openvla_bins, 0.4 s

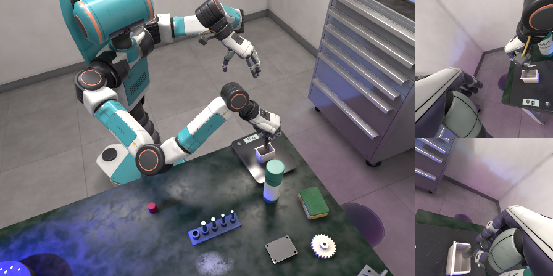R 204 -7 993, 9 64 76, 99 2 -14, 7, tips 15 37 121, 23 61 122, 6 58 122, -8 28 65, -17 31 57. L 116 -232 1013, 9 64 76, -91 -26 32, 93, tips 15 10 122, 21 -103 119, 4 -105 123, -13 -106 119, -28 -102 98. Camera 1660, -9 -64 -76

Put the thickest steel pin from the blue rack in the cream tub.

128 133 137 128 127 128 0 128 128 128 128 128 128 128 128 128 128 128 128 128 128 128 127 127 129 128 128 128 255 128 128 128 128 128 128 128 128 128 128 128 128 128 128 128
